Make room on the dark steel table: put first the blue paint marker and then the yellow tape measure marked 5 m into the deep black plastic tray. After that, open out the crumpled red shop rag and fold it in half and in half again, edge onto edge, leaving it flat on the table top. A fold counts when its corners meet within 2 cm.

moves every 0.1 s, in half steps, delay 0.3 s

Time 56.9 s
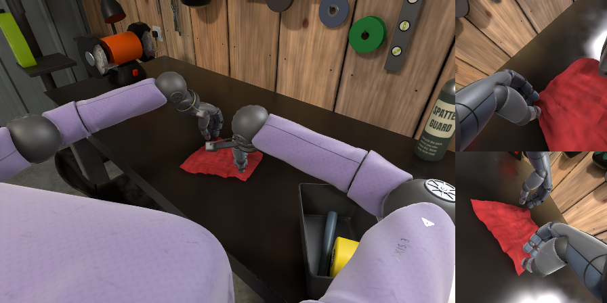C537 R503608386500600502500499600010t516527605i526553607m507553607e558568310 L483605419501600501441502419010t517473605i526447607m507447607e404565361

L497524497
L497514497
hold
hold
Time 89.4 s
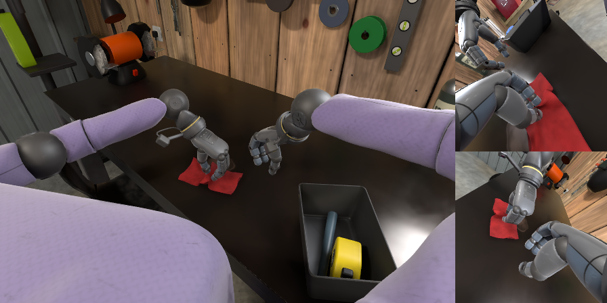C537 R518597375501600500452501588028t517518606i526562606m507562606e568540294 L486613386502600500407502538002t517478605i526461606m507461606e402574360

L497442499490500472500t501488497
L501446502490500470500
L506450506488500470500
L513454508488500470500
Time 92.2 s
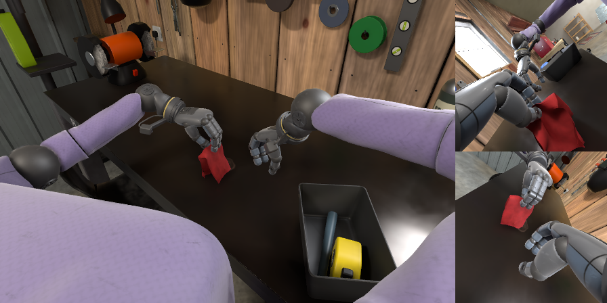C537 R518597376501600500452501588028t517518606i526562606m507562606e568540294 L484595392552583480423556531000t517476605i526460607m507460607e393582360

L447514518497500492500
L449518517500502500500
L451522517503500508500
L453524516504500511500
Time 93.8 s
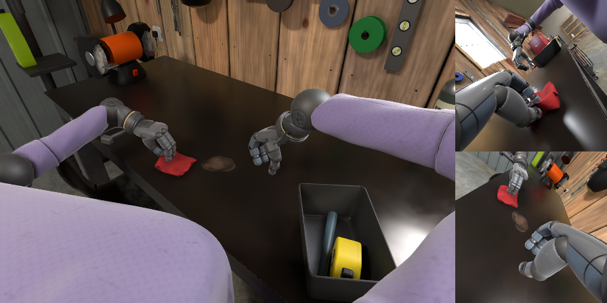C537 R517597376501600500452501588028t517518606i526562606m507562606e568540294 L453611405546587482420550532000t517476605i526460607m507460607e380585360

hold
L501498496
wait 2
L499496496504500505500
L497496497506500511500t501490498i500504497m500501499e498484507
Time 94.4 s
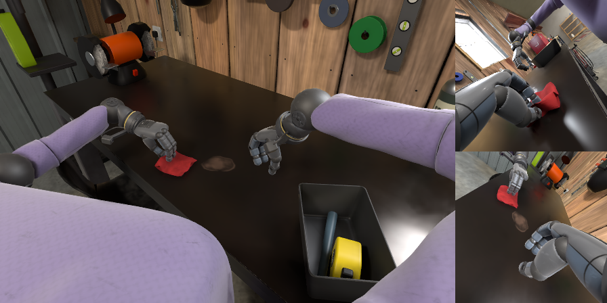C537 R517597376501600500452501588028t517518606i526562606m507562606e568540294 L454611405546587482420550532000t517476605i526460607m507460607e380585360

L496494499508500516500t500497499i500492499m500490500
L494494500508500523500t500504500i500480500m500483501
L491494499511500526500t500507501i500483500m500480501
L490494501511498526500i500485500m500486500
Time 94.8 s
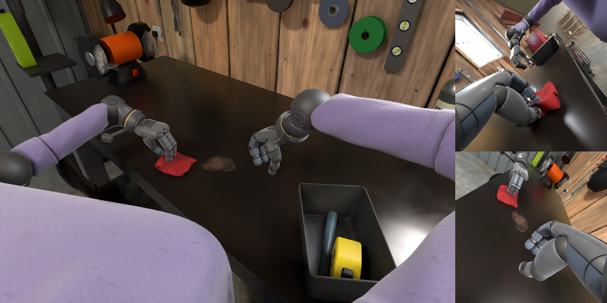C537 R517597376501600500452501588028t517518606i526562606m507562606e568540294 L453611405541590484417544534001t517475605i526459607m507459607e379584361

L486496503512498528500i500493500
L486498503512500528500
L485502501511500526500i500499500
L488504502510500524500
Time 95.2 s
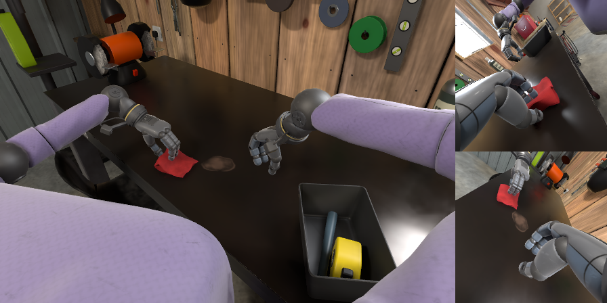C537 R517597376501600500452501588028t517518606i526562606m507562606e568540294 L451611406524597491410525536026t517481606i526440607m507440607e378580363

L490506501508500518500
L493504498505500513500
L495502498503500508500
hold
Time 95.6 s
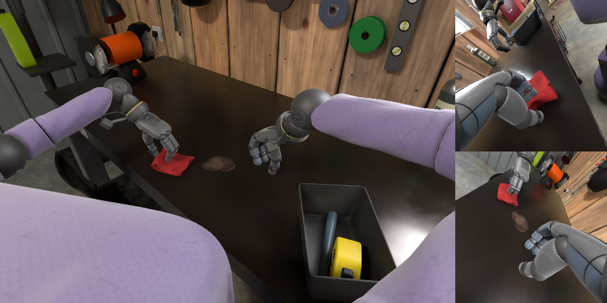C537 R517597376501600500452501588028t517518606i526562606m507562606e568540294 L448612407504600500407503537028t517482606i526438607m507438607e379575364

hold
hold
L500474494t500507500i500492500m500492500
L506452487t500513500i500487500m500485500
L525456462499500498500m500488500
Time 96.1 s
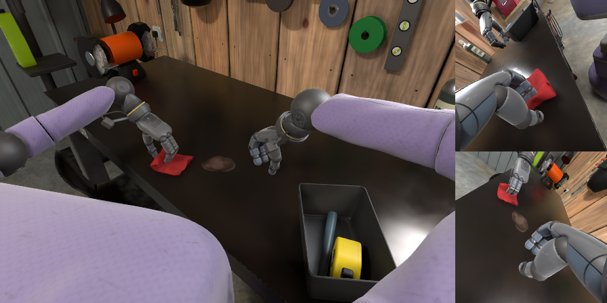C537 R517597376501600500452501588028t517518606i526562606m507562606e568540294 L447613407500600501407500537028t517482606i526438607m507438607e380574364

L544478436e497502499
L544502436497500499500
L532518451
L516532473
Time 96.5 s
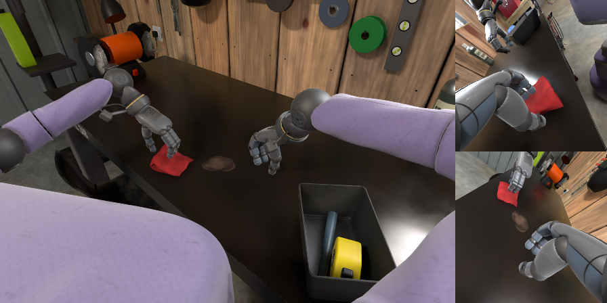C537 R517597376501600500452501588028t517518606i526562606m507562606e568540294 L450606404501600501407500537049t517492606i526427607m507427607e379573364

L505534490
L499522498
hold
hold
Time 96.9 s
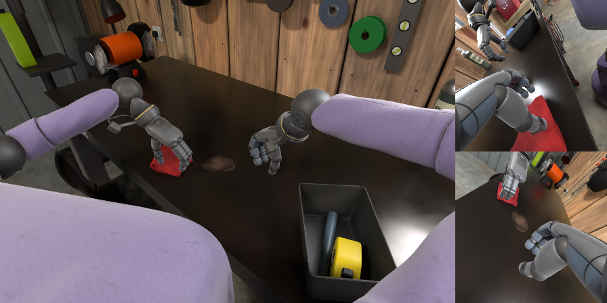C537 R517597376501600500452501588028t517518606i526562606m507562606e568540294 L458610393501600499407501537054t517495606i526425607m507425607e379577363

L499496496
hold
hold
L497498499
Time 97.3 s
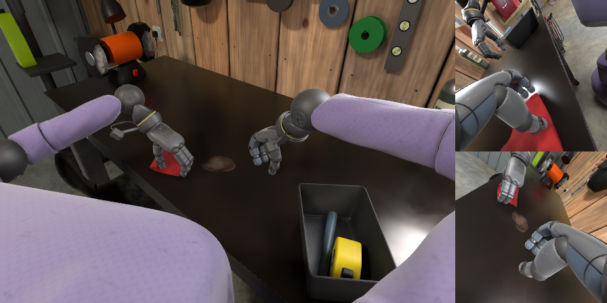C537 R517597376501600500452501588028t517518606i526562606m507562606e568540294 L458612393501600499407501537054t517495606i526425607m507425607e379578363

L497502499
L499508498
L499510498
L497498499
hold
Lt500499500
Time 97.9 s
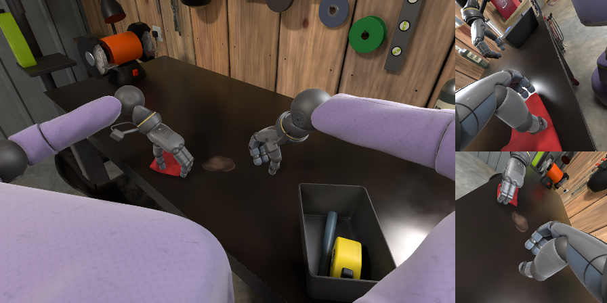C537 R517597375501600500452501588028t517518606i526562606m507562606e568540294 L458613393501600500407501537055t517495606i526425607m507425607e379578363

L499498496
hold
hold
L499476498
L501456504
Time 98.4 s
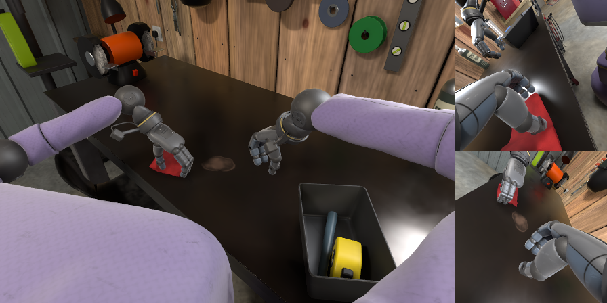C537 R517597376501600500452501588028t517518606i526562606m507562606e568540294 L458613393501600500407501537055t517495606i526425607m507425607e379578363

L510456530
L521472554
L523498554499500498500
L515520537
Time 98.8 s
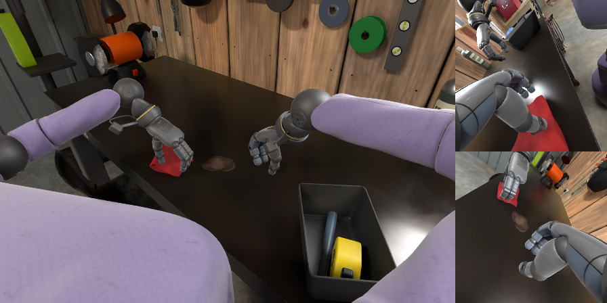C537 R517597376501600500452501588028t517518606i526562606m507562606e568540294 L458608395501600499407501537054t517495606i526425607m507425607e379576363

L504530518
L499528504
L497518499
hold
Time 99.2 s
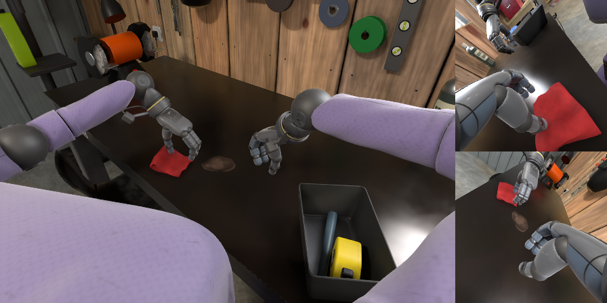C537 R518597376501600500452501588028t517518606i526562606m507562606e568540294 L463609405502600499407502537054t517495606i526425607m507425607e393570363

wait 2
L497498497
hold
L495500498
hold
L497498497
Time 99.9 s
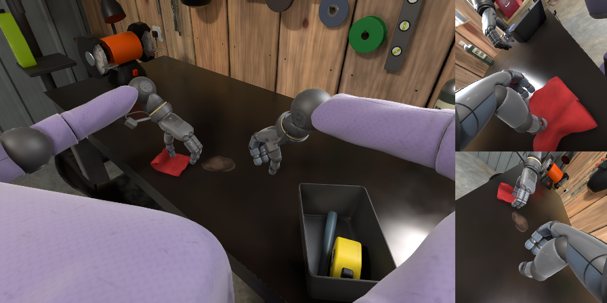C537 R518597375501600500452501588028t517518606i526562606m507562606e568540294 L463612406502600499407502537054t517495606i526425607m507425607e394572363

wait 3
L499500496t500501499
L498504494
L498508494
L497510497
L497496497
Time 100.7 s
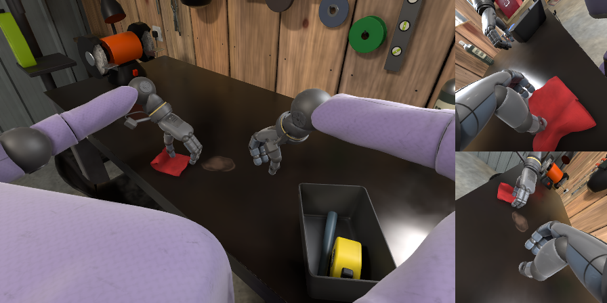C537 R518597375501600500452501588028t517518606i526562606m507562606e568540294 L462613406502600499407502537054t517494606i526425607m507425607e394572363

Lt500499501
hold
L497498497
hold
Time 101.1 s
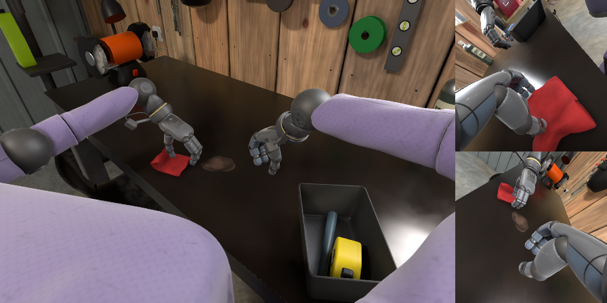C537 R518597375501600500452501588028t517518606i526562606m507562606e568540294 L462613406501600499407501537055t516495605i526425607m507425607e394572363

Lt501499500
L497492497500502500500t500491500i500509500m500509500
L496472495501502504500t500488500i500512500m500512500
L494458487502502506500t500489500i500512500m500512500
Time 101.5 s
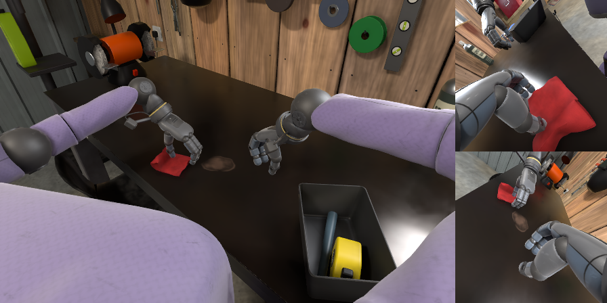C537 R518597375501600500452501588028t517518606i526562606m507562606e568540294 L462613406502600499407502537054t516495606i526425607m507425607e394572363

L486460477504504505500t500490500i500508500m500508500
L478474467504504505500t500496500i500506500m500506500
L473490463502504506500t500497500i500504500m500504500
L475504464501504504500t500497500
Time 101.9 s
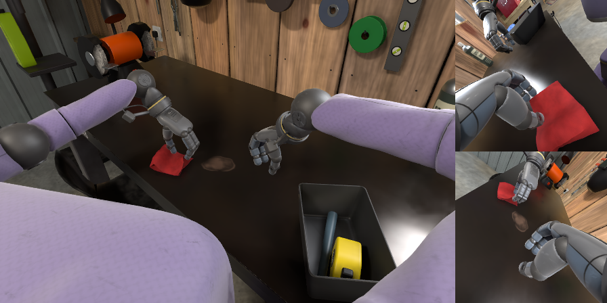C537 R518597375501600500452501588028t517518606i526562606m507562606e568540294 L461606404498600501408498539030t517483606i526438607m507438607e392570364

L482518472501502502500t500496499i500504499m500502499
L490526482t500498500i500501500m500501500
L495528491t500499500
L497524497
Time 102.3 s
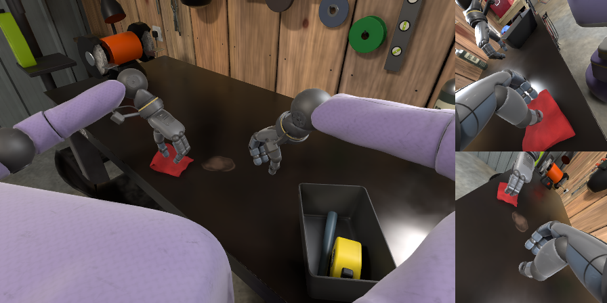C537 R517597375501600500452501588028t517518606i526562606m507562606e568540294 L457607397495600503409495541022t517479606i526442607m507442607e383574364

hold
hold
L499498498
hold
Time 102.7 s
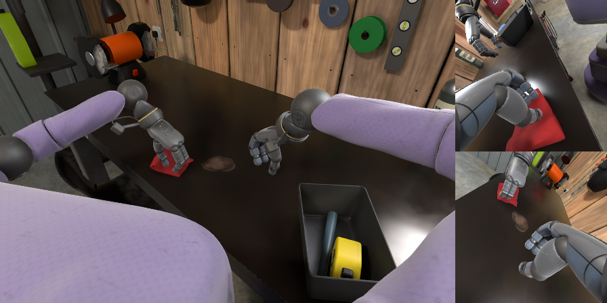C537 R518597376501600500452501588028t517518606i526562606m507562606e568540294 L456612396495600502409495541020t517478606i526442607m507442607e382577363

hold
hold
L497500499
hold
hold
Li500499500m500499500
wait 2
Lt500509500i500489499m500489499
L497500499t500521500i500475499m500479500
L494500500i500472498m500475499
L492500501499500498500t500516499i500476497m500477497
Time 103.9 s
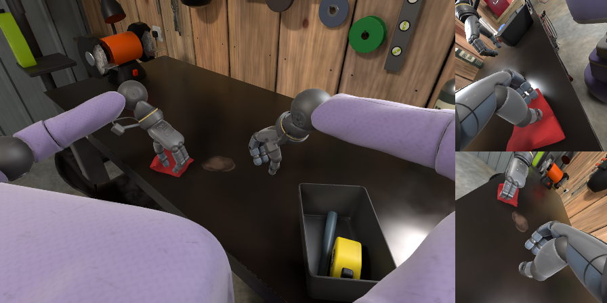C537 R517597375501600500452501588028t517518606i526562606m507562606e568540294 L456613396495600502409495541021t517478606i526442607m507442607e382577363

L492498501i500493499m500494499
L494498500t500502500i500503501m500504501
L494498500499500498500i500507502
L494500500i500505501m500505501
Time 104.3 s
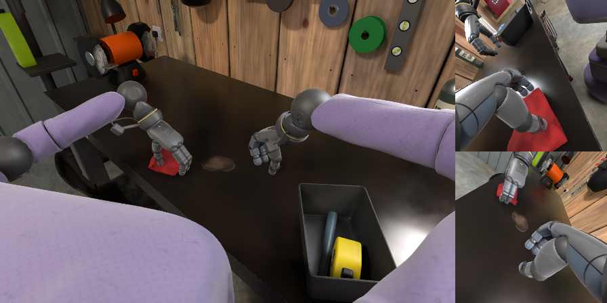C537 R517597376501600500452501588028t517518606i526562606m507562606e568540294 L455613397496600502409496541069t517498606i526414605m507414605e381577363

L492500501
L492500501
L492500501499500498500
L492500501
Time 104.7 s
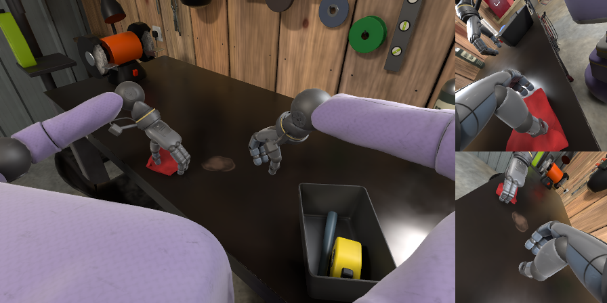C537 R517597375501600500452501588028t517518606i526562606m507562606e568540294 L454613397497600501409497541064t516499606i526420606m507420606e381577363

L492500501t501500500
L492500501
L492500501
L492500501499500498500
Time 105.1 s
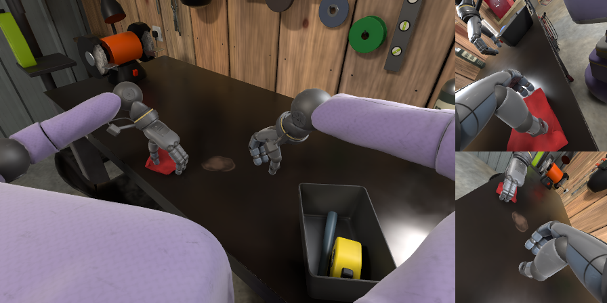C537 R518597375501600500452501588028t517518606i526562606m507562606e568540294 L453613398497600501409497541063t516499606i526420606m507420606e380578363

hold
hold
Lt501500499
hold
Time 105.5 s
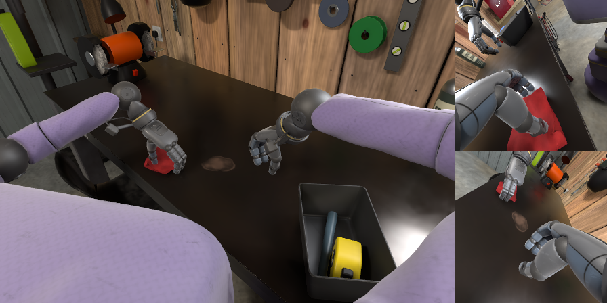C537 R518597375501600500452501588028t517518606i526562606m507562606e568540294 L452613399498600501409498541063t517498606i526420606m507420606e379578363

hold
L497500497
L497490497t500493500i500506500m500506500
L499472496499500498500t500493501
L500454500499500496500t500493501
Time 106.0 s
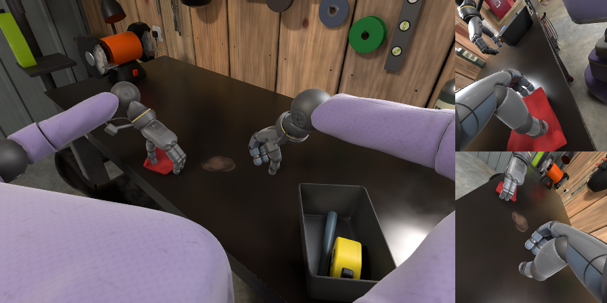C537 R517597376501600500452501588028t517518606i526562606m507562606e568540294 L452614399498600501409498541063t517499605i526420606m507420606e379578363

L501444508499502496500t500498500i500501500m500501500
L501452523499502496500t500495500i500503500m500502500
L505466539499500496500t500499500m500503500
L507480544t500496500i500504500m500502500
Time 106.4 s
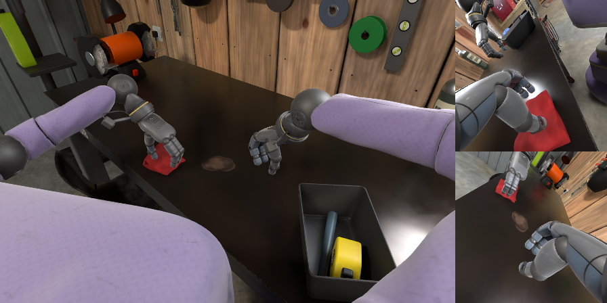C537 R517597376501600500452501588028t517518606i526562606m507562606e568540294 L452606400500600500409500542050t517492606i526426606m507426606e380574364

L507488538499500498500t500501500i500500501
L503492522i500501500m500501500
L498496507
hold
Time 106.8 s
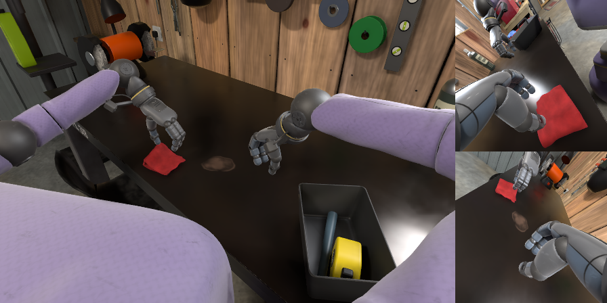C537 R518597376501600500452501588028t517518606i526562606m507562606e568540294 L453601409502600499409502542045t517489605i526428606m507428606e389567364

hold
L499498496
hold
hold
hold
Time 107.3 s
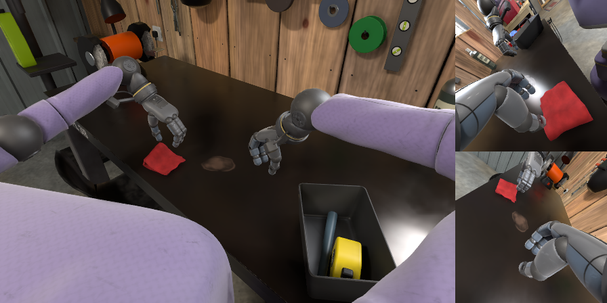C537 R517597376501600500452501588028t517518606i526562606m507562606e568540294 L453601410502600499409502542046t517490605i526429606m507429606e391566364

hold
L498496494
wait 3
L499500498503488501500t500489500i500511500m500511500
L500504500507474502500t500496500i500502500m500501500
L500506500510466503500t500496500i500503500m500503500
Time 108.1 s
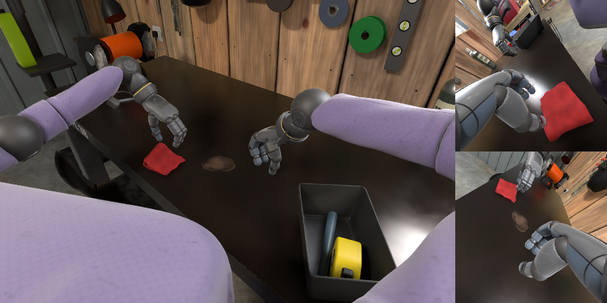C537 R518597376501600500452501588028t517518606i526562606m507562606e568540294 L453601410502600499409502542046t517490605i526429606m507429606e391566364

L502508499510464503500t500497500i500505500m500505500
L503506501510466503500i500505500m500505500e470508500
L503508501510466503500t500496500i500505500m500505500
L502506499510468503500t499500500i500501500m500500501
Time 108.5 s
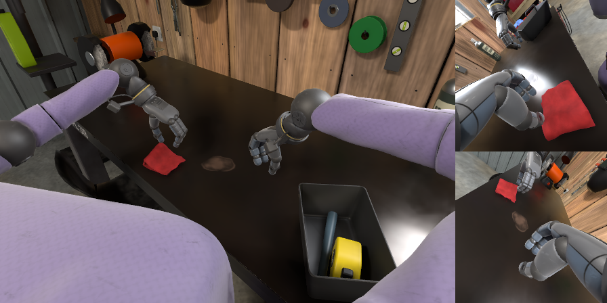C537 R517597376501600500452501588028t517518606i526562606m507562606e568540294 L454602411499600505403498523036t517485606i526433606m507433606e383570365

L502510499507472502500t500495499i500503499m500502500
L501516502503484501500t500498500i500501500
L500526500t500496499i500503499
L499528498t500501500i500499500m500499500
